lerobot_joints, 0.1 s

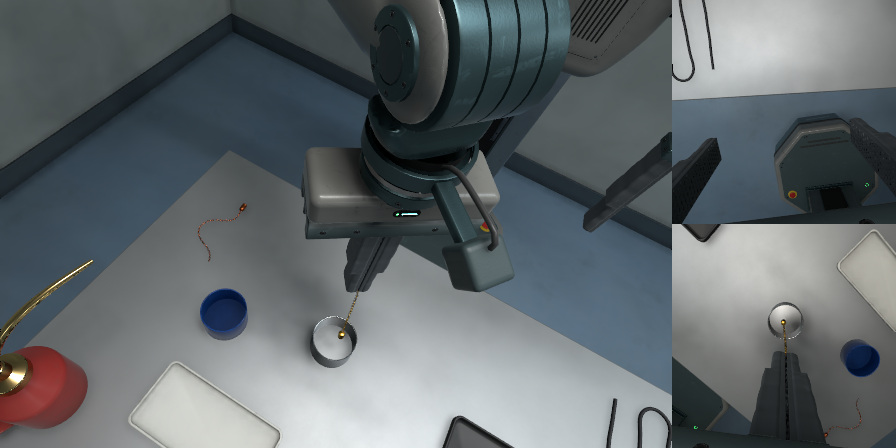R joints 103 18 -95 64 -79 95 -166, 740 -128 203, 0 0 -100, 52 -85 0, 0. L joints 105 35 -86 107 -75 98 -107, 558 154 231, 0 0 -100, 0 -100 0, 128. Torso joints 672. Camera 930 -124 568, -54 -11 -83, -41 90 14
{"right_j1.pos": 103.2, "right_j2.pos": 18.4, "right_j3.pos": -95.0, "right_j4.pos": 64.0, "right_j5.pos": -78.6, "right_j6.pos": 94.8, "right_j7.pos": -166.0, "right_grip.pos": 0, "left_j1.pos": 105.2, "left_j2.pos": 35.4, "left_j3.pos": -86.4, "left_j4.pos": 106.7, "left_j5.pos": -74.6, "left_j6.pos": 98.2, "left_j7.pos": -107.2, "left_grip.pos": 100, "t1.pos": 672.4}

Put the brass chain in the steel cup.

{"right_j1.pos": 102.9, "right_j2.pos": 18.6, "right_j3.pos": -95.1, "right_j4.pos": 64.5, "right_j5.pos": -78.8, "right_j6.pos": 94.4, "right_j7.pos": -165.8, "right_grip.pos": 0, "left_j1.pos": 105.2, "left_j2.pos": 35.4, "left_j3.pos": -86.4, "left_j4.pos": 106.7, "left_j5.pos": -74.6, "left_j6.pos": 98.2, "left_j7.pos": -107.2, "left_grip.pos": 100, "t1.pos": 672.4}
